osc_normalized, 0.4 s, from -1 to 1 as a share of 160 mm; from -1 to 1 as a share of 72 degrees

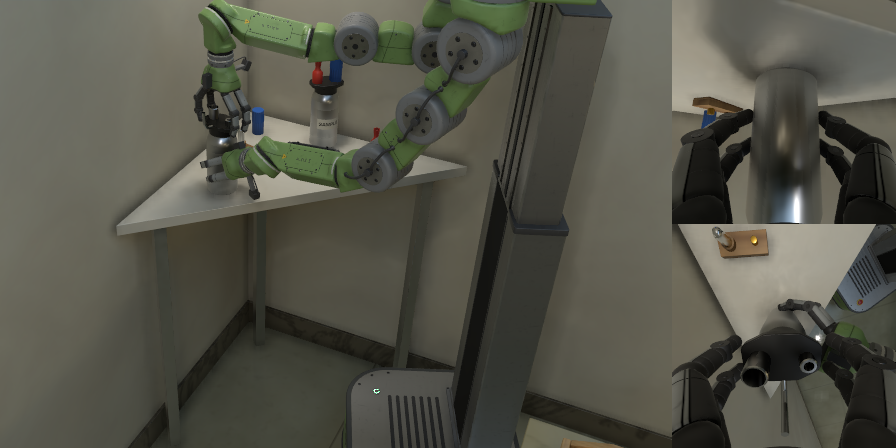R 573 -250 1008, -1 0 -100, -76 65 1, 93, tips 19 -55 147, 18 54 146, -18 55 146, -18 -54 146. L 572 -248 884, 49 -69 -53, 82 58 0, 67, tips 19 43 146, 18 -40 146, -18 -40 146, -18 43 146. Base. Camera 359 1517 1942, -3 -82 -57, -100 0 6

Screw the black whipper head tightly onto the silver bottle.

[0.006, -0.001, 0.015, 0.000, 0.000, 0.000, -0.04, 0.000, 0.010, 0.007, 0.000, -0.060, 0.000, 0.000, -0.059, 0.000, 0.000, 0.051, 0.000, 0.000, 0.000, 0.000, 0.000, 0.000, 0.000, 0.17, 0.000, 0.000, 0.000, 0.000, 0.000, 0.000, 0.000, 0.000, 0.000, 0.000, 0.000, 0.000, 0.000, 0.000, 0.000]
